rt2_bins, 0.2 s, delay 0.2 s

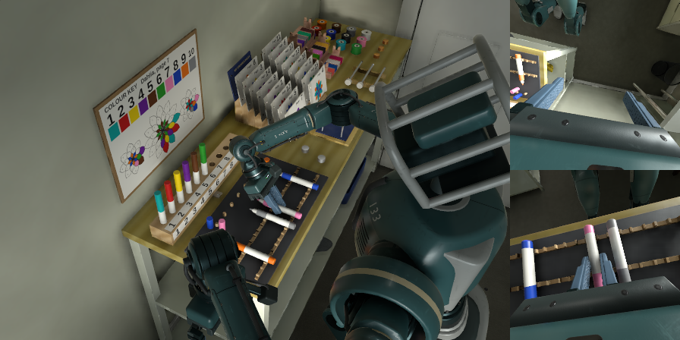R 403 -142 21, -57 1 -82, 0 100 1, 19. L 295 342 259, 0 0 -100, 0 100 0, 110. Base. Camera 61 661 1022, 33 -63 -70, -88 -47 0

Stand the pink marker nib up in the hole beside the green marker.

0 128 127 131 127 122 128 255 128 128 128 128 128 128 0 128 128 128
